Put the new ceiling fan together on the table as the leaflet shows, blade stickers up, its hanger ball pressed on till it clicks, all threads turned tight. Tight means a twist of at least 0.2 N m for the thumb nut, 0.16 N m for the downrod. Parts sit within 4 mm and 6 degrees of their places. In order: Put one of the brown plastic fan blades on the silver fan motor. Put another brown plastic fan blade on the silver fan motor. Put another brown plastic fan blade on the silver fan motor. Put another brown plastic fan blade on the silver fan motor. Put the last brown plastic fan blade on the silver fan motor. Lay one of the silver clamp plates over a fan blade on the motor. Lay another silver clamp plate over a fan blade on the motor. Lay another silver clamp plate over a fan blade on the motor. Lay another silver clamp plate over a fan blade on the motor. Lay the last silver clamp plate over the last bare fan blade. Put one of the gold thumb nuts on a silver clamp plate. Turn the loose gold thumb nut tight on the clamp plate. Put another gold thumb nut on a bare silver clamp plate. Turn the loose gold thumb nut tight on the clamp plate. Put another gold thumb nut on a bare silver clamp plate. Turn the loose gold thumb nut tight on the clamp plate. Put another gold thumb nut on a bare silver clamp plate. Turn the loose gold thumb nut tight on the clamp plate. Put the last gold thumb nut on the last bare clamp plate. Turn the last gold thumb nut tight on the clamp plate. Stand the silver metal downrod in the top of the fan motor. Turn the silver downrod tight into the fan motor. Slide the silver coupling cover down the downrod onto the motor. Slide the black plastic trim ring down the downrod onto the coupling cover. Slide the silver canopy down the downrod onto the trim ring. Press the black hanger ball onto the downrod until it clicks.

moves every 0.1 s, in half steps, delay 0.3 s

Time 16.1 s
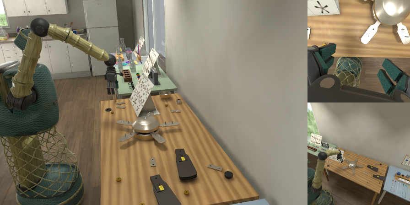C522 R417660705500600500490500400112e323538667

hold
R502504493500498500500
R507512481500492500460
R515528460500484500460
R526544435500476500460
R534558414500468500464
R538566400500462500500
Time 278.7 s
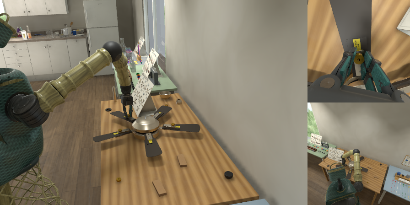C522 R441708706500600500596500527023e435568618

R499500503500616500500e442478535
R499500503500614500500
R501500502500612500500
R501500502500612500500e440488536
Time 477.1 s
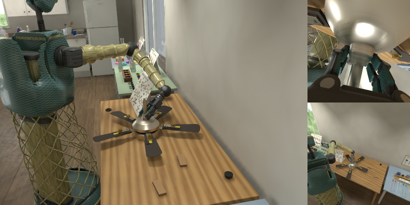C522 R475694671434557451559499419056e449598780

R497500499500500500518
hold
hold
hold
hold
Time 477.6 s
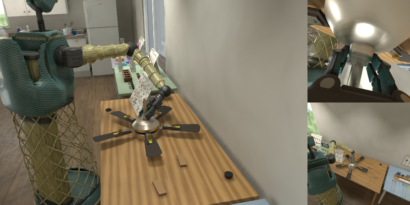C522 R474694671434556451559499419059e449599780

hold
R509490508
R522480516
R539464530
R551448541e501464502
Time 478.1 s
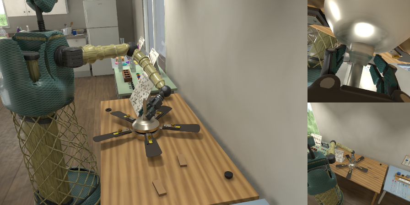C522 R475694671433556451559499419075e449599780

R546426546500504500500
R528406543500508500497
R501392537500514500500e485424511
R473394536502522499500
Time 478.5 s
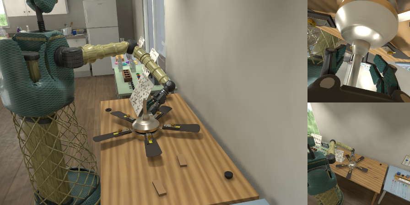C522 R484685678433557451559499419075e448594781

R447428550502538499500
R427472569502552499500e485458507
R418510585499560498500e487472506
R413536590499562498500
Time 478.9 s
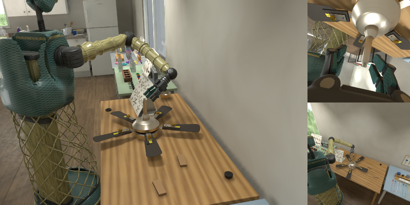C522 R482663687428558461547500412072e445578783

R411546589501564497500
R409550590501566497500
R411550591501566497500e486488509
R413550590501566496500e484484509
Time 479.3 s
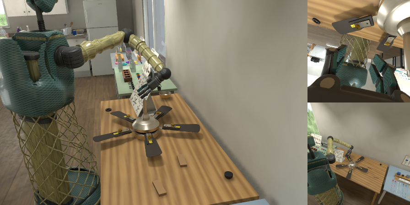C522 R465667705420560494506499400072e441572785

R415548590501564496500e479484513
R413550590499564496500
R413550588497566497500
R413548588497566497500
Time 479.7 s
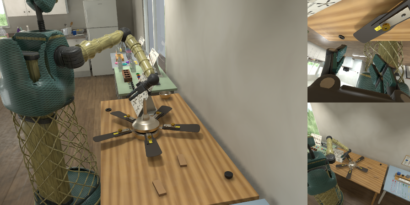C522 R447677724428562531460500408072e437571788

R414548588497564497500
R416548585497564497500
R420550586497564497500e524464476
R426548586497562497500e576450434
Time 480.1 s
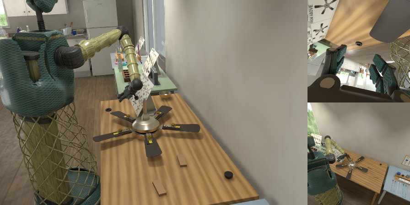C522 R428688744451564559423499437072e431568792

R436544589496560499500e602462411
R442542594496558501500e599500416
R430540589496556501500e558544463
R415540571494552502500e496578522
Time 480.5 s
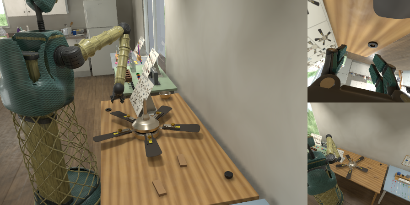C522 R412699763484566573402501478072e436561786

R412538553494548502500e491598526
R423532541497544503500e522606495
R448524527499532503500e529594480
R472516517499520503500e522562485
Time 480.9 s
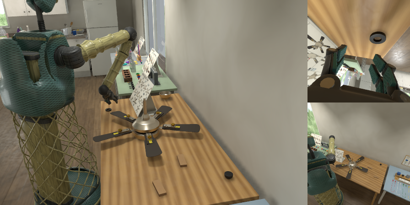C522 R397708780514568572402500518072e447569779

R483508512500510500500e513536489
Re508518493
R496500501
hold
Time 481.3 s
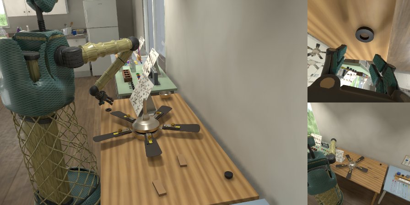C522 R388713786528569566408500539072e451587778

hold
hold
hold
hold
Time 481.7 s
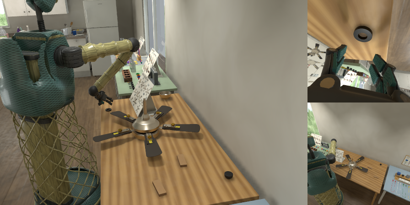C522 R387713786529569566408500540072e452590777

R501512497
R504526499e497516505
R506542498e499532503
R504550499501500502500e496542501
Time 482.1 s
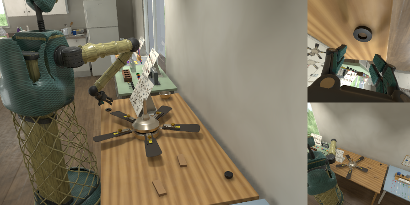C522 R387713786529569566408500540072e452590777

R501544497
R502530499
R500516500
hold
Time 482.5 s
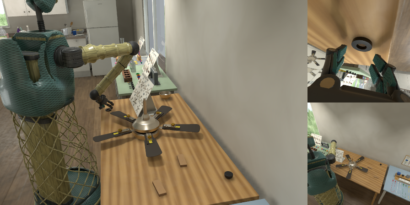C522 R388723786528569566408499540072e452596777

hold
R500500500498500501470
hold
hold
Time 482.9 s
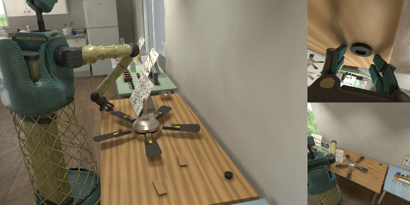C522 R388725786528569566408499540072e451600777

hold
hold
hold
hold
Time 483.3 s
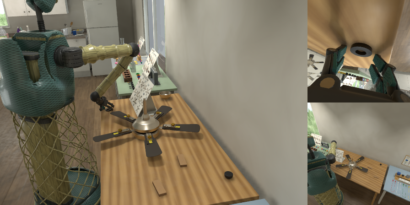C522 R388726786528570566408499540072e452600777

hold
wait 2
R499484498
R501468496500498500500
R514448483502488499500
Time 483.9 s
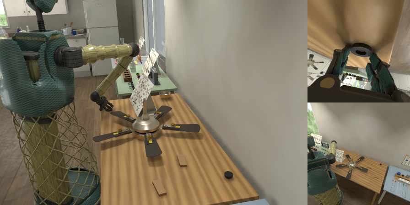C522 R388726786528570566408499540053e452599777

R532436467502476499500e526412475
R558434457500460500500e534376456
R579440452499450498500e542358434
R586444439499446498500e543358417
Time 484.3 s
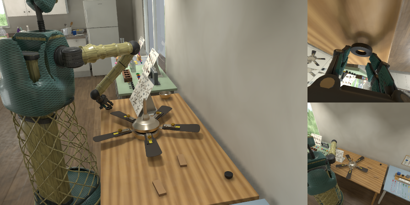C522 R390719784526570567407499536053e454593775

R582446426499446498500e536368413
R566446410497446499500e524384415
R547446397497444499500e514398424
R538446396500444500500e499410444
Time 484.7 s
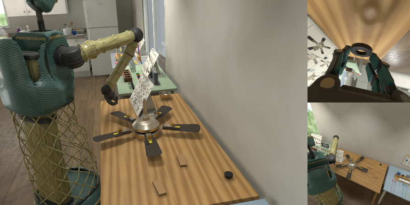C522 R404706773502569572400500503053e462566762

R541448403498444501500e483416466
R546446408497442499500e469422487
R555444409497440499500e457434511
R563444409498440501500e454452527
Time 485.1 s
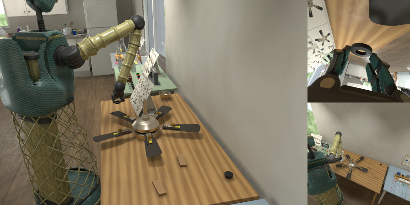C522 R416694753474569568407500463053e465544746

R567442407498438501500
R571440406498436501500
R572438404500436500500e465486536
R572438404498436501500e470502543
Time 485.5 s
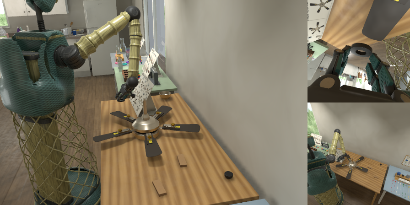C522 R427681733448570550431501428053e458529746

R570438404498436501500e464522566
R571438406498436501500e461546584
R572440408498434501500e467544569
R573442406498434501500e478536549
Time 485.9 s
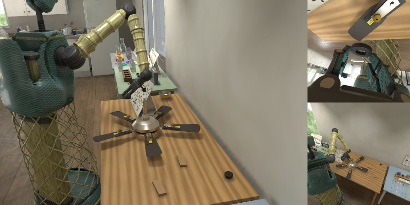C522 R443668711432570522470501405053e450525753

R574448401498436501500e480566563
R571462406498438501500e481604579
R562490424496444501500e489618571
R549512443496456501500e497604549
